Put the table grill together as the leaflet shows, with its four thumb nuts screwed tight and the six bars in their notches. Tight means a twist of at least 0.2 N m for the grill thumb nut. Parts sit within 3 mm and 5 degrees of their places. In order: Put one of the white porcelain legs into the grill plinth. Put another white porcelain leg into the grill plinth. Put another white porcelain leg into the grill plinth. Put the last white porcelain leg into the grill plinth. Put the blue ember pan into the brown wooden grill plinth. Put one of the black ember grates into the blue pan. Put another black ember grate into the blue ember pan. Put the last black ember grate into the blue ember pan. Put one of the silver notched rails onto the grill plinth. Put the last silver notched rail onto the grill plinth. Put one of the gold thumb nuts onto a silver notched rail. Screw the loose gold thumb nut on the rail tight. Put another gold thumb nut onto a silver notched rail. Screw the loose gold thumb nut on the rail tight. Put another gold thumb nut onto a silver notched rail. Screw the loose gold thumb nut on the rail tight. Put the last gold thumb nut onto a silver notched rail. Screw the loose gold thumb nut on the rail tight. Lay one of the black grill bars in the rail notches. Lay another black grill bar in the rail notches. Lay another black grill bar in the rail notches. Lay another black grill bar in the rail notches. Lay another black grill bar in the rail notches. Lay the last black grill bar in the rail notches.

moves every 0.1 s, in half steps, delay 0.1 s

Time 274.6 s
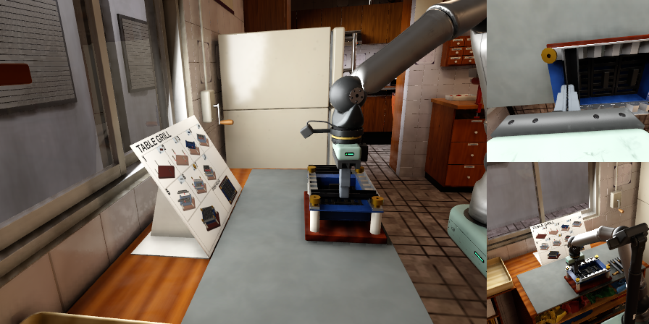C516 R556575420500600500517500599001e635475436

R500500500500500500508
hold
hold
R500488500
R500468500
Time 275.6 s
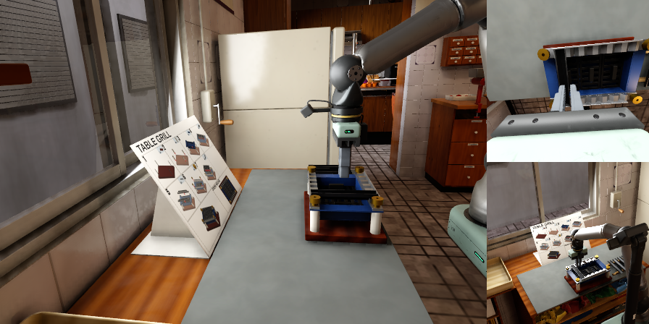C516 R557564428500600500517500599009e640473437

R518516602
R518518602
R518518604
R520518605
R520518603
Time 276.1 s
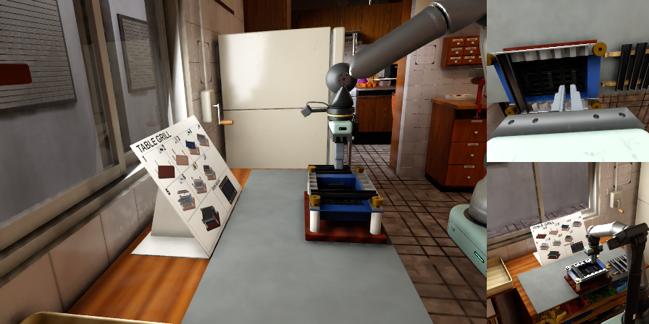C516 R562569456500600500517500599009e643472442

R520518603
R520518605
R518518604
R518518602
R517528590
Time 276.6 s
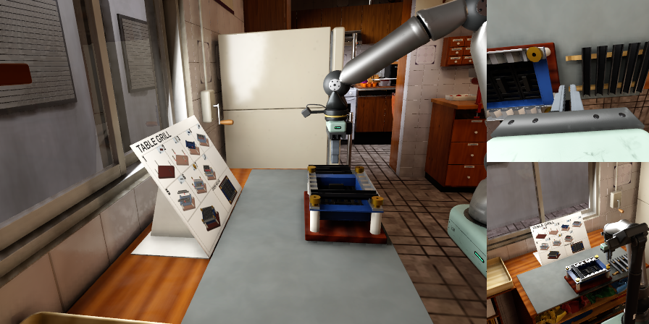C516 R568574485500600500517500599009e641474449

R513546569
R507554543
R502550519
R501534504
R500516498
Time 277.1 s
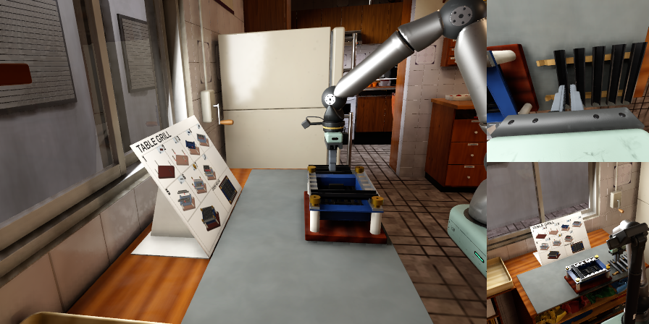C516 R570586498501600500517500599009e633477456

hold
hold
hold
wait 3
R502518500
R502534500
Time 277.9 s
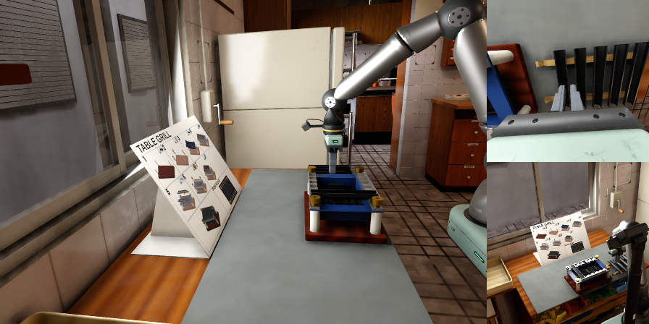C516 R570587498500600500517500599009e632478456

R500538500
R500530500
R500518500
hold
hold
